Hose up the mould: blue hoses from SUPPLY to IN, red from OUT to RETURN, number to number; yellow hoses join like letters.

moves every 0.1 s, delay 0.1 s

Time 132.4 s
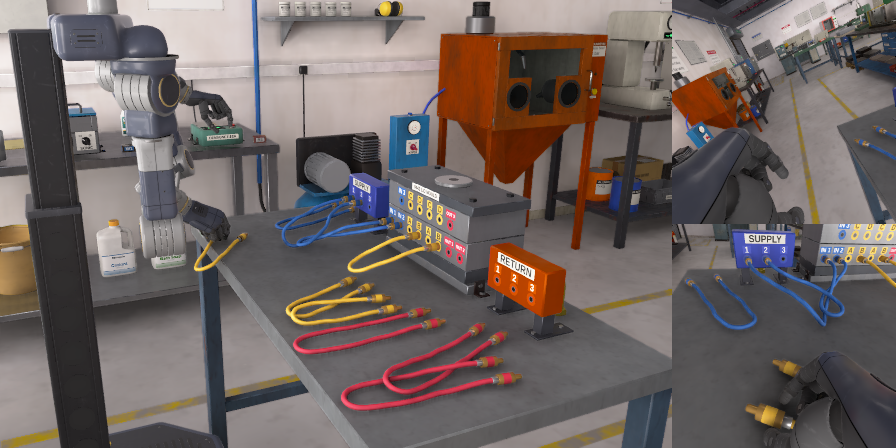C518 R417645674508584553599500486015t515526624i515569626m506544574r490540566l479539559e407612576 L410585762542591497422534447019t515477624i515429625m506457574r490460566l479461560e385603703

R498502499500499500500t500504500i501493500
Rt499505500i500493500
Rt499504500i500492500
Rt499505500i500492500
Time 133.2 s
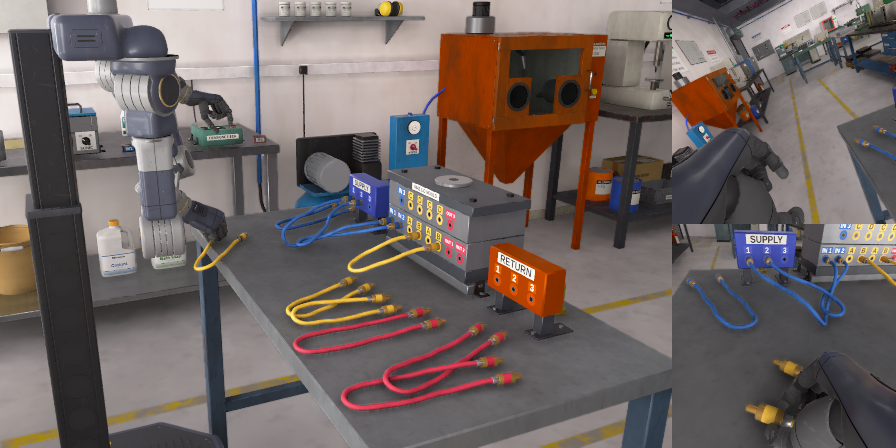C518 R417646674507584553599500487005t516531625i517559626m506544573r490540565l478539558e407612575 L410585762542591497422534447019t515477624i515429625m506457574r490460566l479461560e385603703

R500500499t501525491i500476489m500500497r500500497
R500496498t502524491i498476489m500500497r500500497l501501498
R501491498t503525491m500500497r500500497l501501498
R503480501500498500500t503519494i502483493m500500497r500500497l500500498
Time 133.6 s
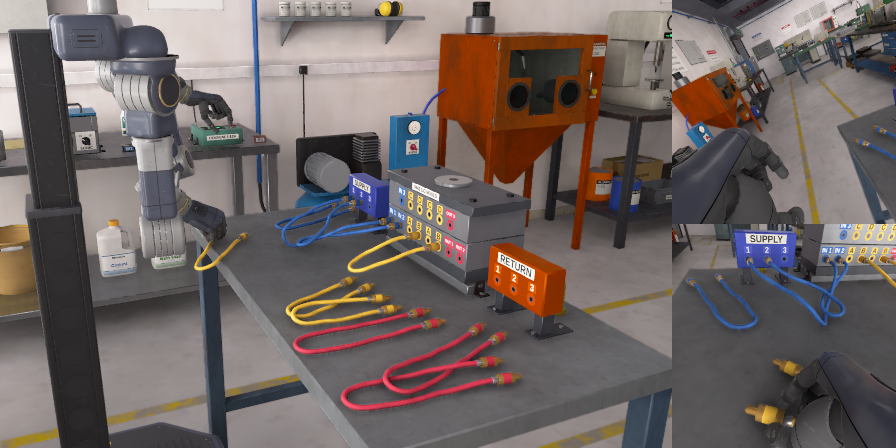C518 R417645673507585553599500487004t515532624i517558626m506544569r490540561l479540555e407612575 L410585762542591497422534447019t515477624i515429625m506457574r490460566l479461560e385603703

R508471503500494500500t502512496i500489496m500500497r500500497l500500498
R516464505500489500500m500500497l500500498
R524460507500484500500t503515495i502486495m500500497r500501498l500501498
R529458507500481499500t503517495i503483494m500500497
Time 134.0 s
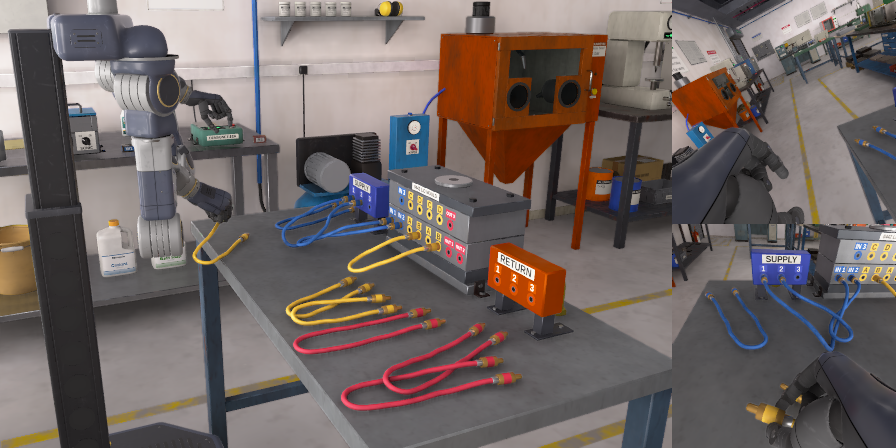C518 R422631676500585553600501499005t516531624i516559626m506544565r490540558l479540553e407612575 L410585762542591497422534447019t515477624i515429625m506457574r490460566l479461560e385603703

R530458505500481499500t502520494i503481493m500501498l500501499
R529460496500484500500t501522492i504479491r499501499l500501499
R527461485500487500500t501523492i505476490
R525463475499490499500t501524491i504474489r499501499
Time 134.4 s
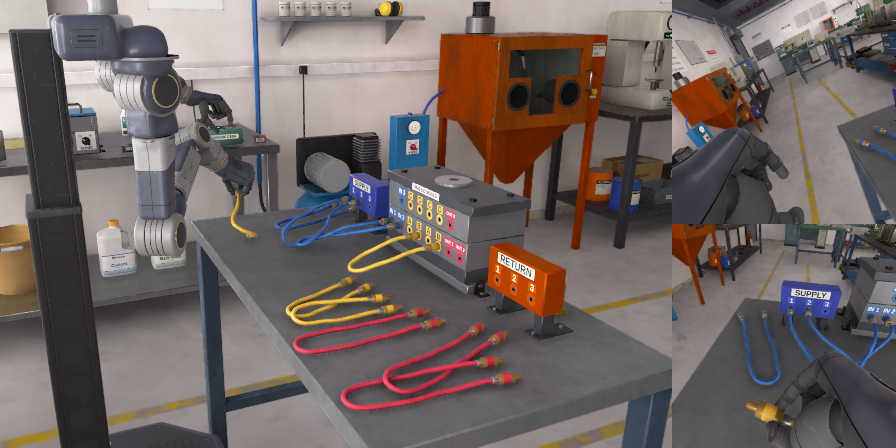C518 R435613676486585551597501525005t517533624i518559626m506545563r490541557l478542551e406612576 L410585762542591497422534447019t515477624i515429625m506457574r490460566l479461560e385603703

R524465469499493499500r500502499
R523467465500494499500i505475489
R524470464500495499500
R524478461
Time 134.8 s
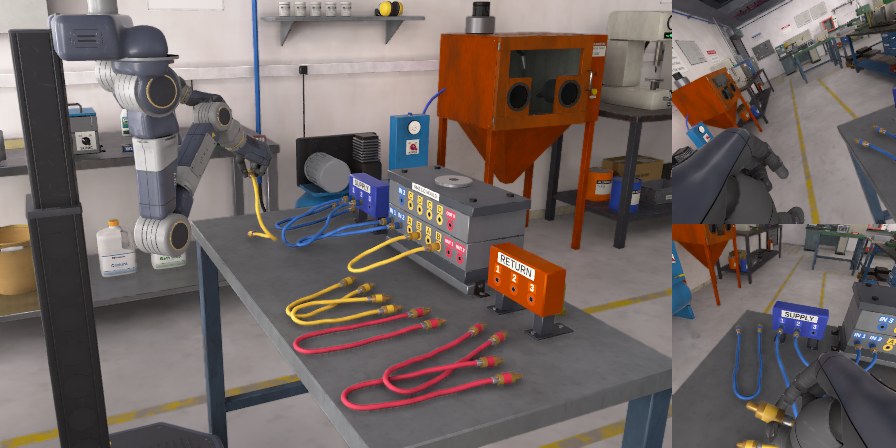C518 R445598662482585549593500536004t517532624i516559626m506545563r490543556l478542551e407612578 L410585762542591497422534447019t515477624i515429625m506457574r490460566l479461560e385603703

R524486458499500500500
R524493455498501500500
R525496453499502500500
R525498452499503500500
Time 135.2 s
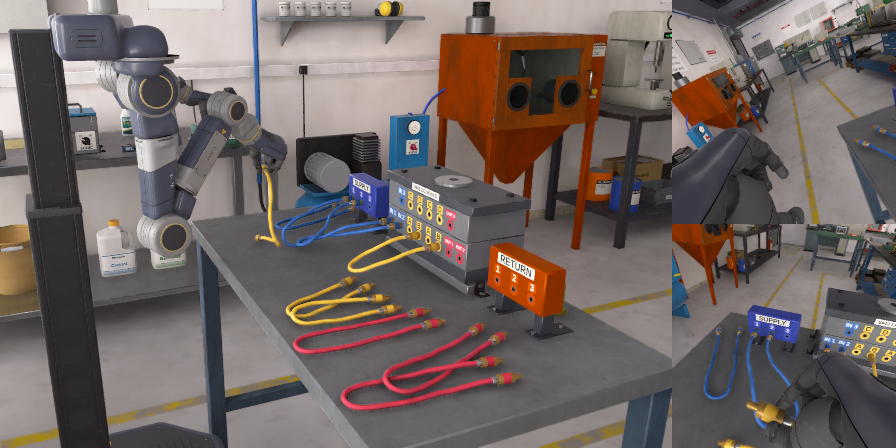C518 R457592644482586548593500536004t517532624i516559626m506545563r490543556l478542551e407612579 L410585762542591497422534447019t515477624i515429625m506457574r490460566l479461560e385603703

R525499452499504499500
R525499452499504499500
R525498452499503500500
R525498452499503500500
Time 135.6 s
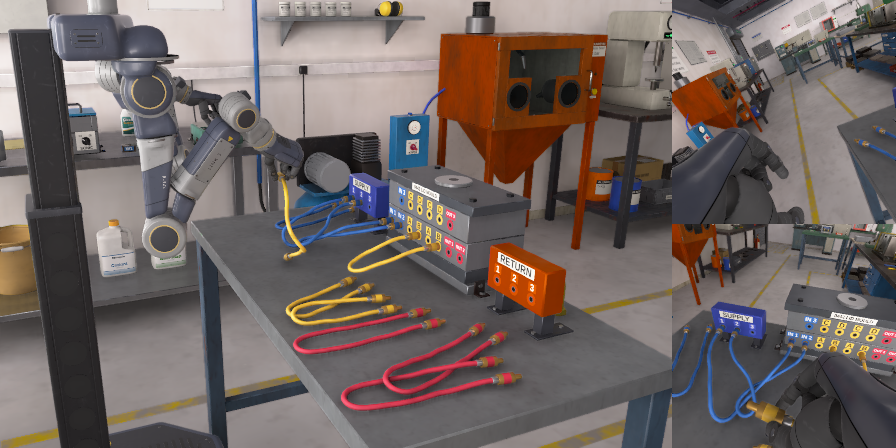C518 R468592622485586548595500531004t517532624i516559626m506545563r490543556l478542551e408612580 L410585762542591497422534447019t515477624i515429625m506457574r490460566l479461560e385603703

R525499454499504500500
R527502460499507500500
R530506468499512500500
R535513483499520500500
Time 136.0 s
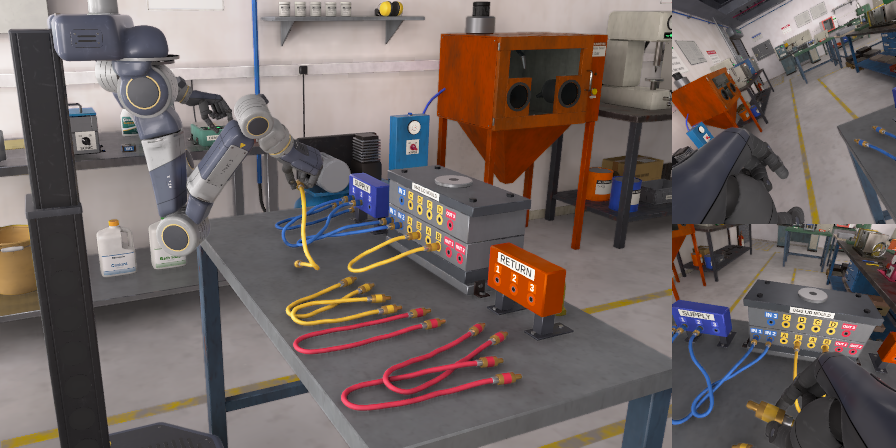C518 R481592604489587549598500522004t517532624i516559626m506545563r490543556l478542551e417611581 L410585762542591497422534447019t515477624i515429625m506457574r490460566l479461560e385603703

R540519498499527500500
R542523507499532500500
R544525511499535500500
R545525513499535499500
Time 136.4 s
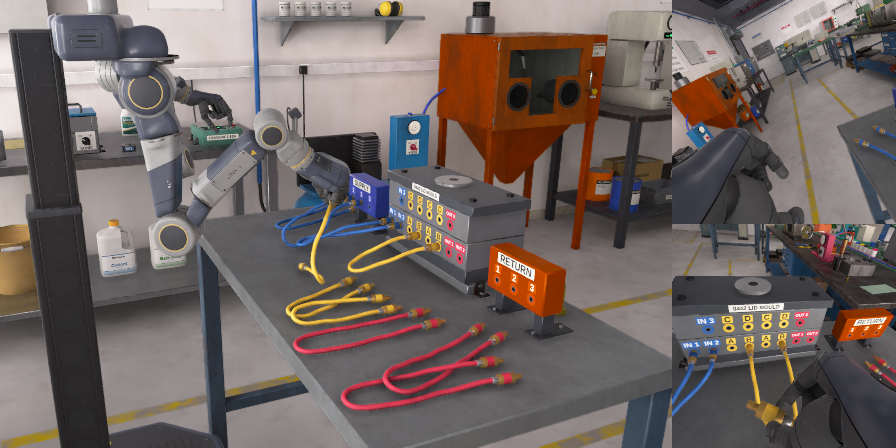C518 R500601603508587548598502480004t517532624i516559626m506545563r490543556l478542551e415611582 L410585762542591497422534447019t515477624i515429625m506457574r490460566l479461560e385603703

R545525513499535499500
R545524513499534499500
R544523514499533499500
R541522514499531499500
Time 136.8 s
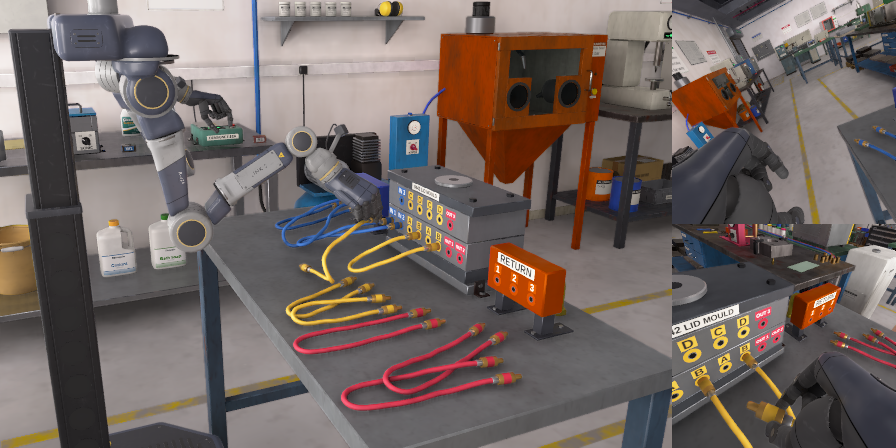C518 R521613608530588537575502434004t517532624i516559626m506545563r490543556l478542551e420610585 L410585762542591497422534447019t515477624i515429625m506457574r490460566l479461560e385603703

R537521513499528499500
R531519511499522499500t501524491
R524518509499515499500
R517517507500508499500
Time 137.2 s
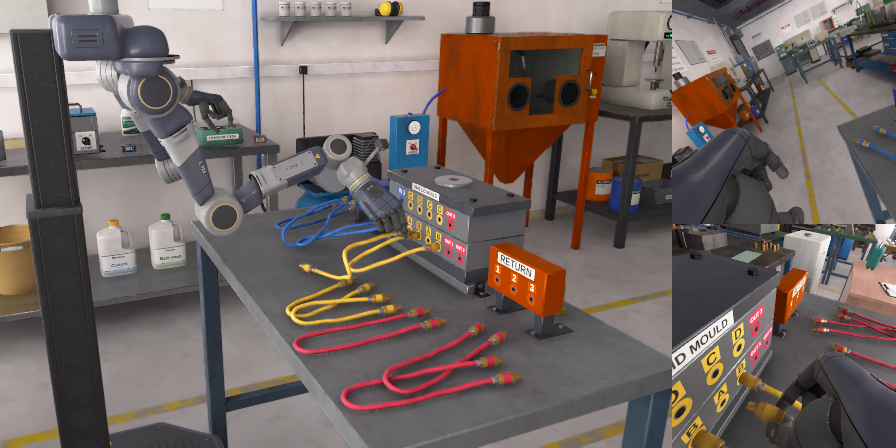C518 R537623612542588521545500411004t516532624i516559626m506545563r490543556l478542551e434605595 L410585762542591497422534447019t515477624i515429625m506457574r490460566l479461560e385603703

R511516505
R507512503t500521493i504478491
R504507501500500500500t499514496i503485495m500500499
R502503500t499511497i502487496
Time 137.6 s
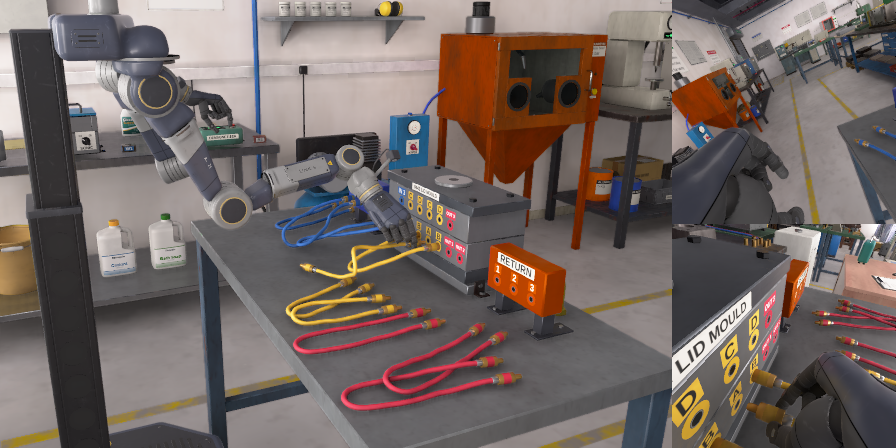C518 R542629614543588519541500409005t516532624i516559626m506545563r490543556l478542551e438602598 L410585762542591497422534447019t515477624i515429625m506457574r490460566l479461560e385603703

hold
hold
Rt502512496
R499499500
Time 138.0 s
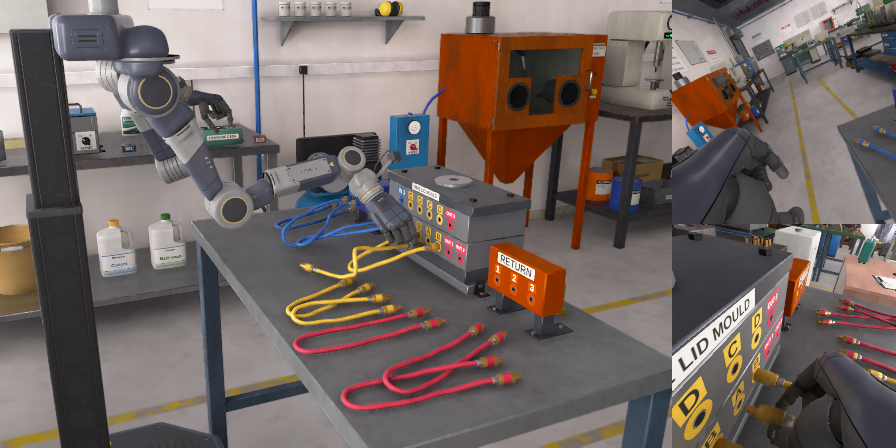C518 R543630615543588519541500409005t514532625i516559626m506545562r490543556l478542551e439601598 L410585762542591497422534447019t515477624i515429625m506457574r490460566l479461560e385603703

R501498501500500499500
R503496502501500498500
R503496501
hold
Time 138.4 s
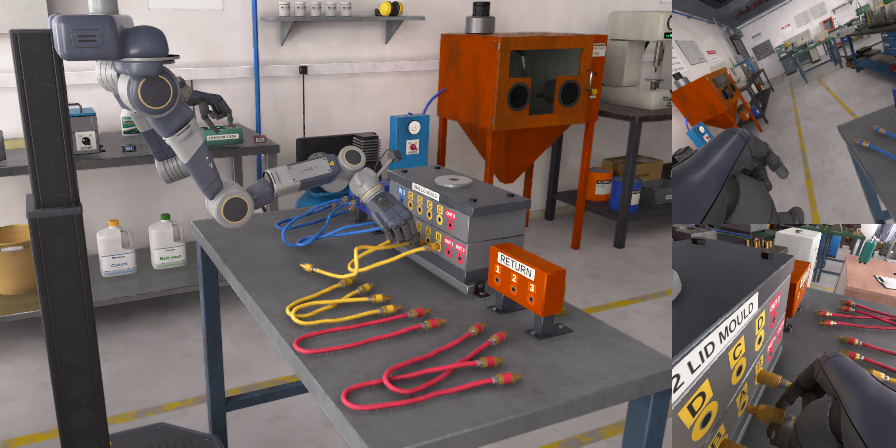C518 R544629615544587520541500409005t515532624i516559626m506545562r490543556l478542551e439601598 L410585762542591497422534447019t515477624i515429625m506457574r490460566l479461560e385603703

hold
hold
R499499499501500498500
R500500500501500497500
R502500501
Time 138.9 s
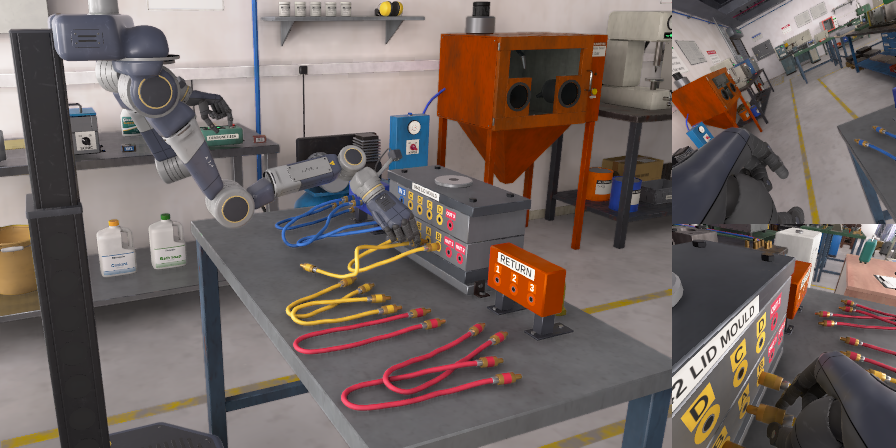C518 R544629615545587521541500409005t515532624i515559626m506545562r490543556l478542551e439601598 L410585762542591497422534447019t515477624i515429625m506457574r490460566l479461560e385603703

R504500501
R504499501
hold
Rt503513497i503486495m500500501
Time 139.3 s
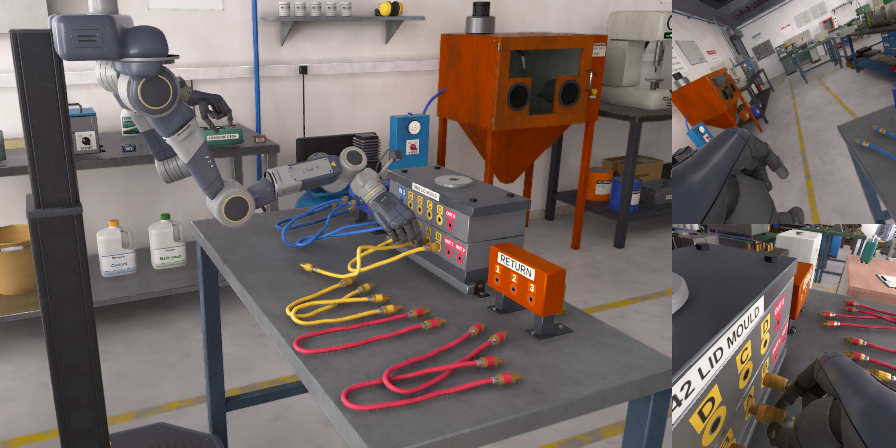C518 R546629616546586521541500409005t515532624i515559626m506545562r490543556l478542551e440601598 L410585762542591497422534447019t515477624i515429625m506457574r490460566l479461560e385603703

Rt503515496i503483494
Rt504520493i504478491
R501501502500502500500t504530488i505470485
R502501505500505500500t505534485i505465481
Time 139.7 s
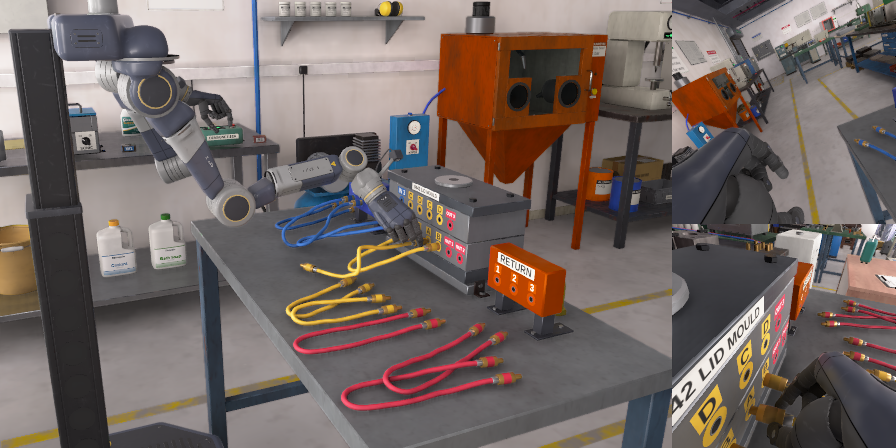C518 R546629616546586521541500409005t515532624i517559626m506545563r490543556l478542551e440601598 L410585762542591497422534447019t515477624i515429625m506457574r490460566l479461560e385603703

R503500508500505499500t505535483i504464479
R504499508500505499500
R504499507500505500500i507464480
R505499507501505500500t507534484
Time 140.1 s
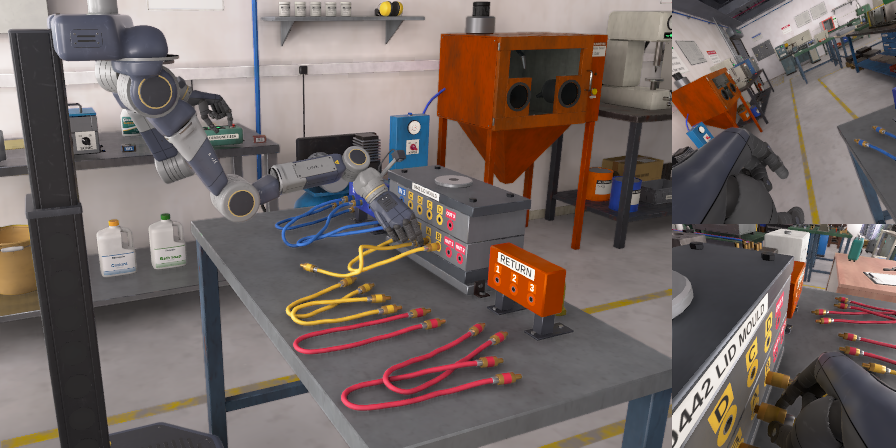C518 R547629618548586516533500406003t515534624i516559626m506545563r490543556l478542551e443598601 L410585762542591497422534447019t515477624i515429625m506457574r490460566l479461560e385603703

R507500508501505500500
R507499509500504499500
R507498509501502499500t506533484
R506498508501500499500
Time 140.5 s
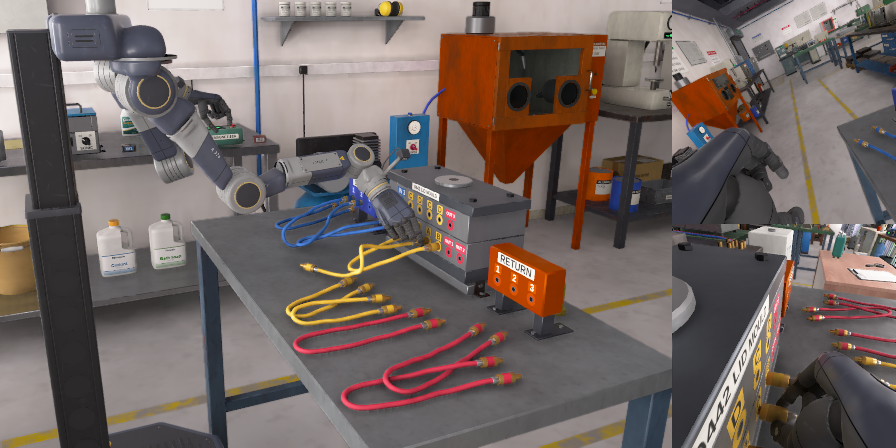C518 R547629619549586512525500403002t513536623i515561626m506545563r490543556l478542551e446594604 L409585762542591497422534447019t515477624i515429625m506457574r490460566l479461560e385603703

R506499506
R505500504500499499500
R504502506501500499500t508529486i508460479
R504503508
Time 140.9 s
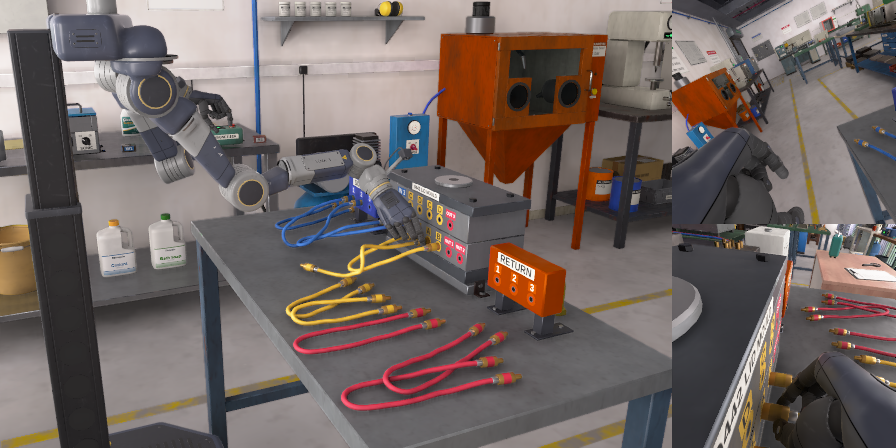C518 R548629619549586511523500403001t511538622i515563627m506545563r490543556l478542551e447594605 L410585762542591497422534447019t515477624i515429625m506457574r490460566l479461560e385603703

R504501509
R504500509500499500500
hold
R505500506
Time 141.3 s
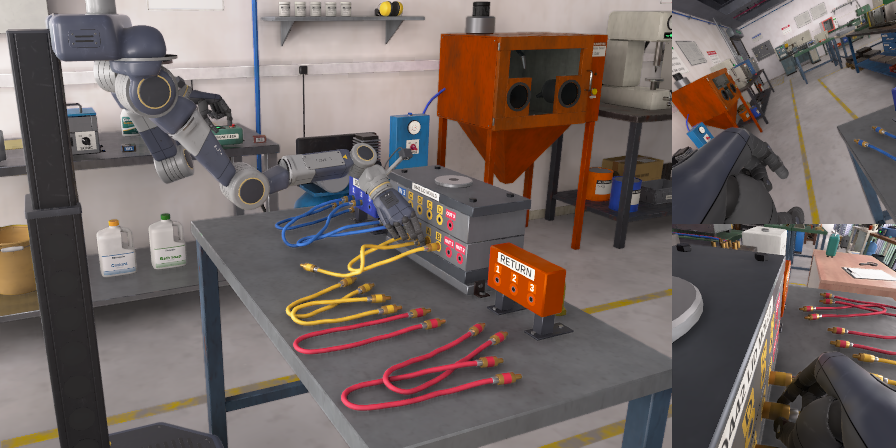C518 R548629620549586510521499402000t511540622i515565627m506545563r490543556l478542551e448593606 L410585762542591497422534447019t515477624i515429625m506457574r490460566l479461560e385603703

hold
hold
hold
R503500503501495499500
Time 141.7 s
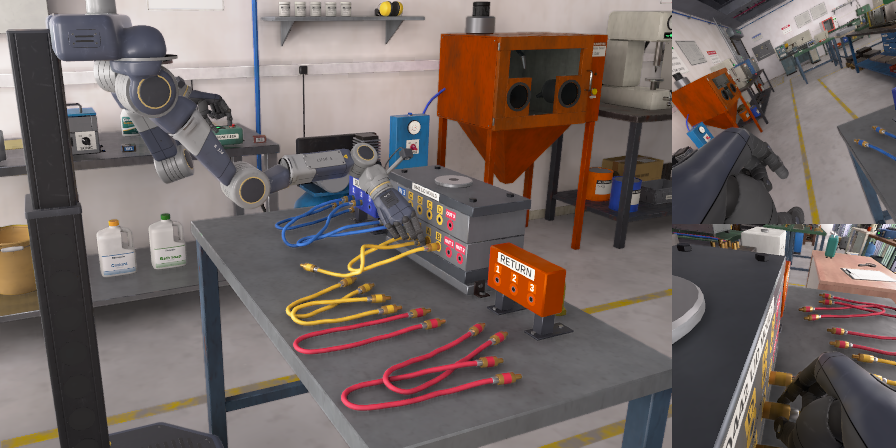C518 R548629620549586510521499402000t511540622i515565627m506545563r490543556l478542551e448592606 L410585762542591497422534447019t515477624i515429625m506457574r490460566l479461560e385603703

R500500500501493499500
R499500498501492499500
R498500497501493500500
R498499497501495500500
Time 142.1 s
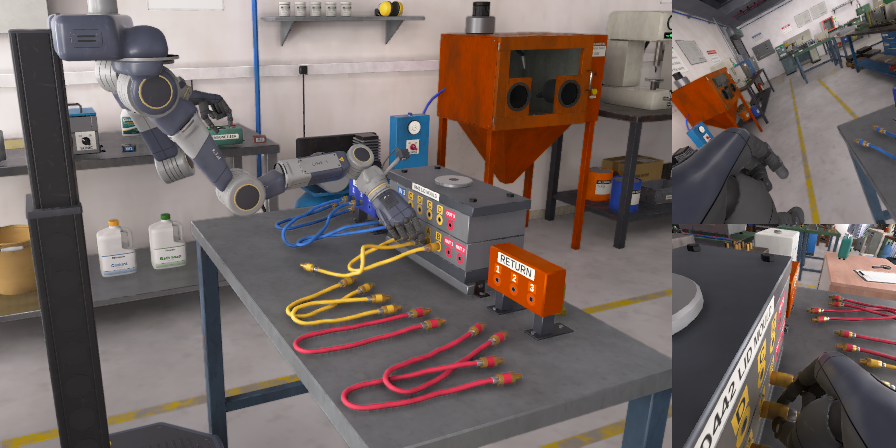C518 R548629619549586515530500404001t513539622i515564627m506545563r490543556l478542551e445596603 L410585762542591497422534447019t515477624i515429625m506457574r490460566l479461560e385603703

Rt505529485
hold
Rt502523490i506466485m500500499
Rt502519492i505470488
Rt501514495i504476492
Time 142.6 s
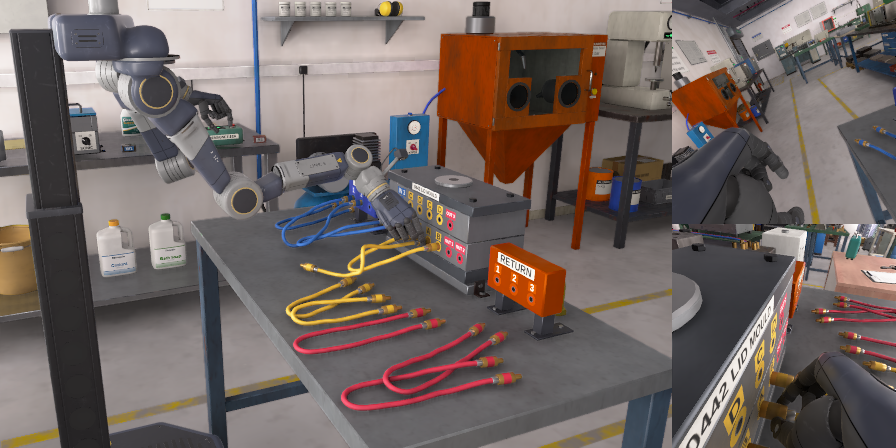C518 R548629619548586517532500405001t514538623i515563627m506545563r490543556l478542551e444597602 L410585762542591497422534447019t515477624i515429625m506457574r490460566l479461560e385603704

R498500499t501518493i504473490
Rt500515494i503477492
R499499500t500520492i500474489
Rt499524489i498471487
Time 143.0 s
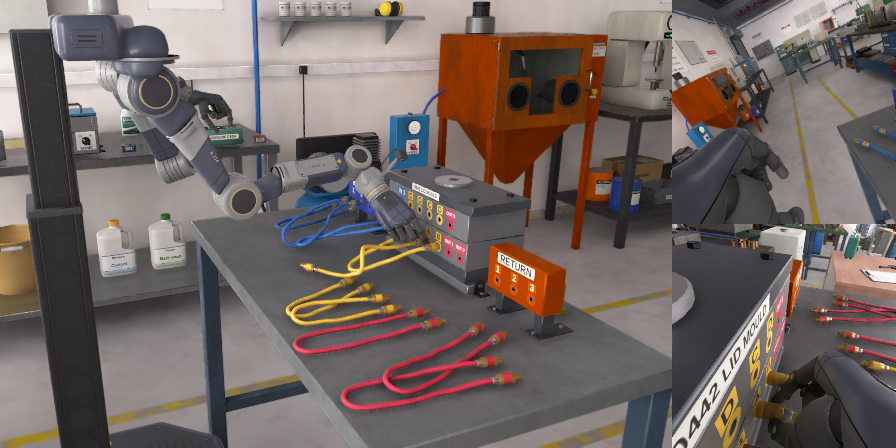C518 R547629618548586517532500405003t516536623i522562627m506545562r490543556l478542551e443598601 L410585762542591497422534447019t515477624i515429625m506457574r490460566l479461560e385603703

Rt502527487i505468485
Rt504530485i507465483m500500501
Rt501516494i502481493
Rt500499500i499500500m500500499
Rt500498500i500501500m500500499
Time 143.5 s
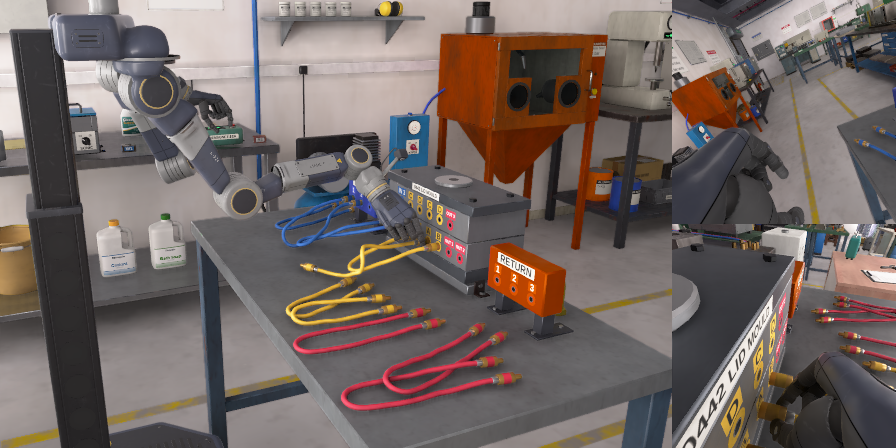C518 R547629619548586517532500405002t514536623i515562627m506545563r490543556l478542551e443598602 L410585762542591497422534447019t515477624i515429625m506457574r490460566l479461560e385603703

Rt500497500i500502500
Rt500497500i500503499
Rt500492501i500507499m500500502r500499502l500499501
Rt501491501i500508499m500499507r500497503l501497503
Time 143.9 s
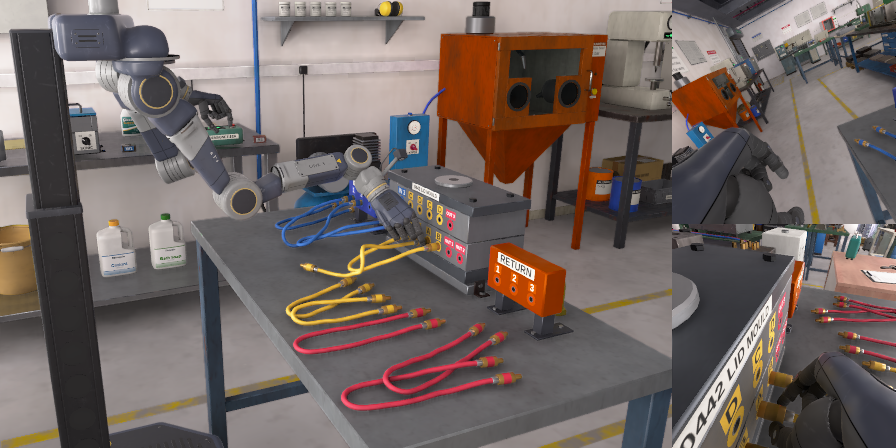C518 R547629619548586517532500405007t514533623i515566627m506545562r490543556l478542551e443598602 L410585762542591497422534447019t515477624i515429625m506457574r490460566l479461560e385603703

Ri500505499m500499506r500498506l500499504
Rt501496500i500501499m500500506r500499504l500499503
Ri500499500m500500506l500501504
R498497499t501497500i500499500m500500505r500500502
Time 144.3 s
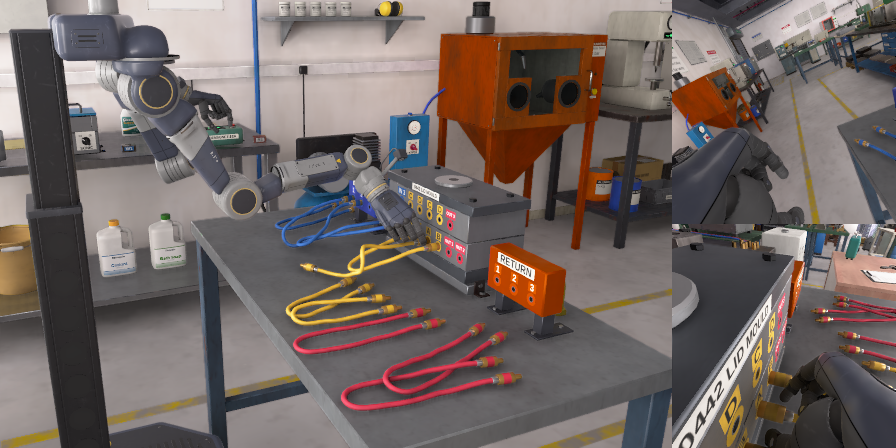C518 R547629619548586517532500405018t514525624i515572625m506544568r490540561l478540555e443598602 L410585762542591497422534447019t515477624i515429625m506457574r490460566l479461560e385603703

R495494498m500499503r500500502
R490490497500498500500i500499500m500500502r500500502l500500501
R483485496500494500500r500500502
R474484497500486500500r500500502l500499501
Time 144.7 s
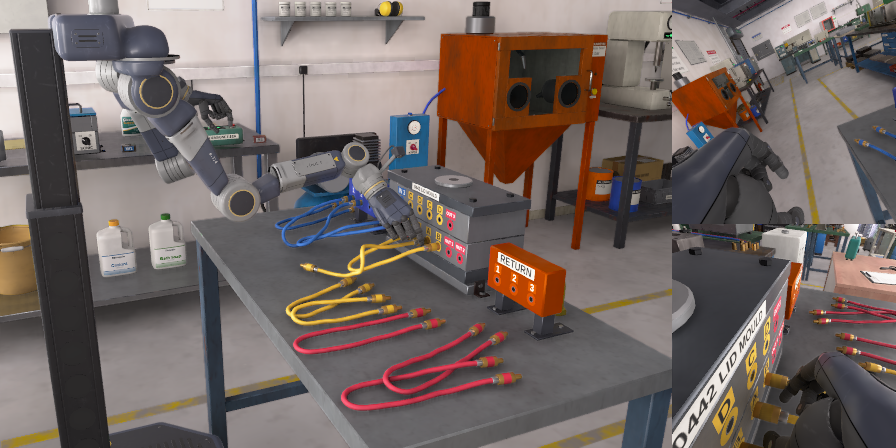C518 R545627618548586517534500406020t515523624i515572625m506543573r490540563l478541558e441599601 L410585762542591497422534447019t515477624i515429625m506457574r490460566l479461560e385603703

R464486499500475500500r500500502
R458488501500468500500
R456491502500464500500l501500501
R455494503500462500500
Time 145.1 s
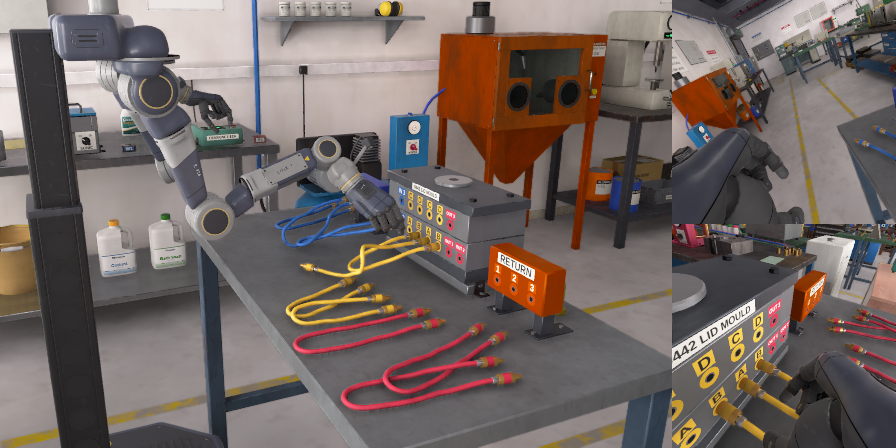C518 R530621619539586532563500423020t515522624i515571625m506544574r490540566l478540559e427608591 L410585762542591497422534447019t515477624i515429625m506457574r490460566l479461560e385603704

R455497504500461500500l501499501
R456498504500461500500
R456499504500461500500
R455499505500461500500
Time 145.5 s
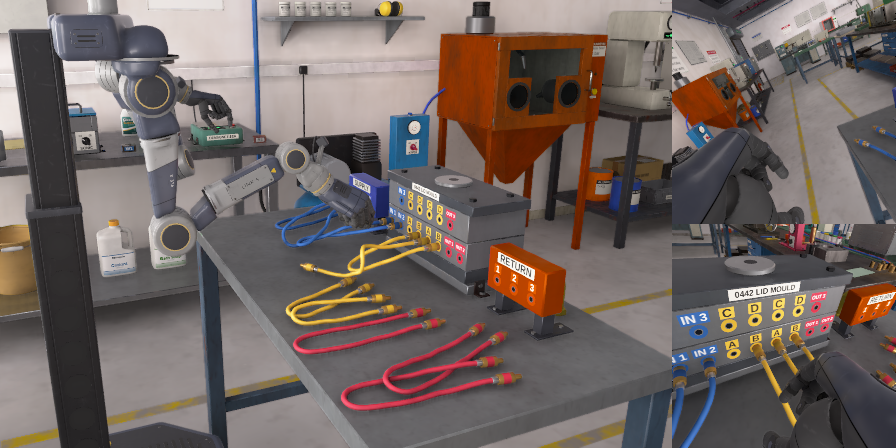C518 R509619621514586548596500471020t515522624i515571625m506544574r490540566l479539560e410612581 L410585762542591497422534447019t515477624i515429625m506457574r490460566l479461560e385603703

R455499506501461500500
R455499506501461500500
R455498506500460500500
R456498506500461500500
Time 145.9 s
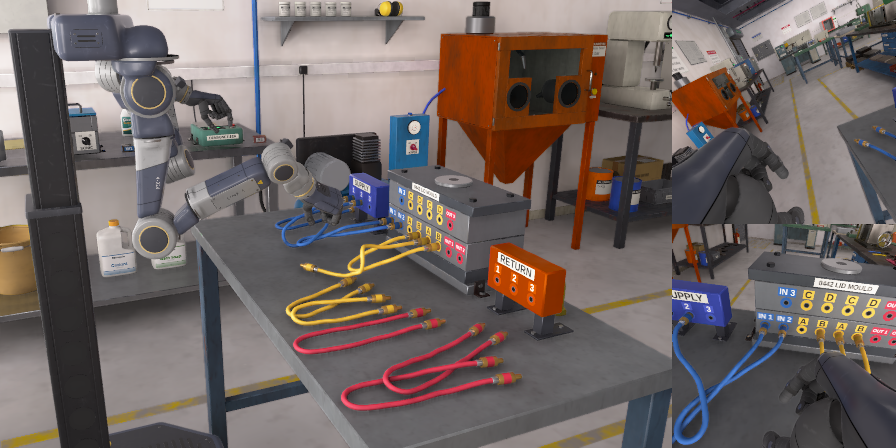C518 R488619624486586549596499529020t515522624i515571625m506544574r490540566l479539560e403612579 L410585762542591497422534447019t515477624i515429625m506457574r490460566l479461560e385603703

R458498507500463501500
R465498505499469501500
R475498503499478501500
R485499502500487501500
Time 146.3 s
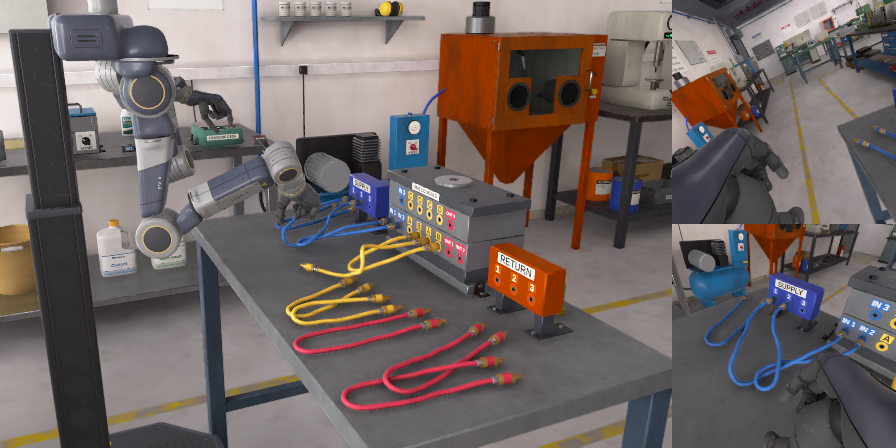C518 R469618627464587534567499574020t515522624i515571625m506544574r490540566l479539560e406612580 L410585762542591497422534447019t515477624i515429625m506457574r490460566l479461560e385603703

hold
hold
hold
hold
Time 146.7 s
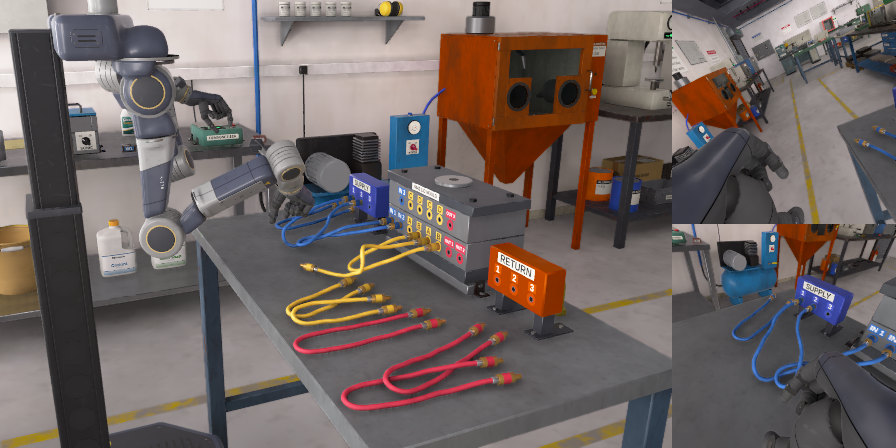C518 R465617627459586529558500581020t515522624i515571625m506544574r490540566l479539560e407612580 L410585762542591497422534447019t515477624i515429625m506457574r490460566l479461560e385603703

hold
R500500499
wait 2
B501499500
B506492497
B514481493
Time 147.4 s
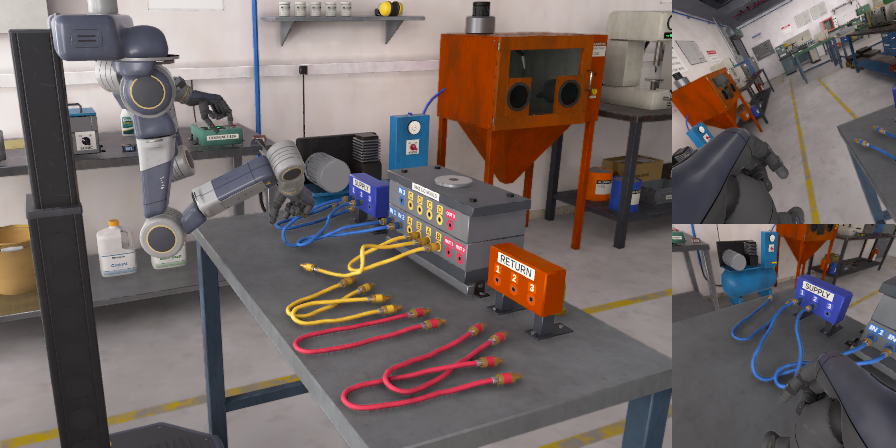C518 R466617627459586529558500581020t515522624i515571625m506544574r490540566l479539560e407612580 L410585762542591497422534447019t515477624i515429625m506457574r490460566l479461560e385603703

B522469490
B527462487
B527463487
B523470489
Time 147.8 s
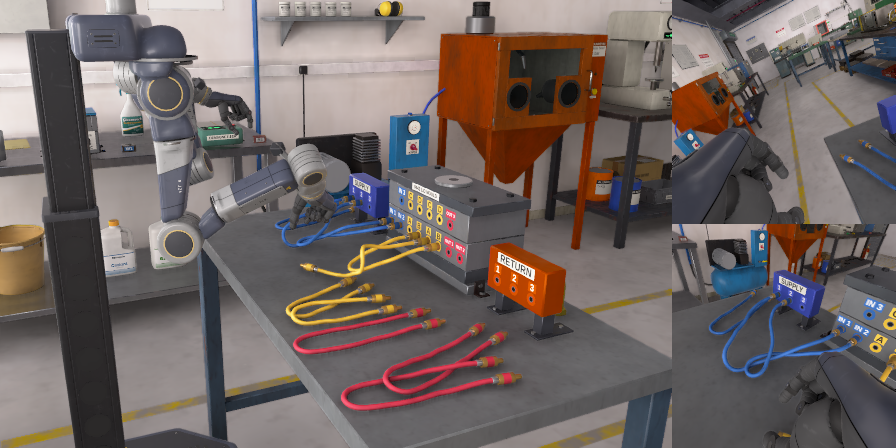C518 R481618614460586531561500579020t515522624i515571625m506544574r490540566l479539560e419612571 L431585751542591496420534450019t515477624i515429625m506457574r490460566l479461560e400603695

B514481494
hold
hold
R495498503
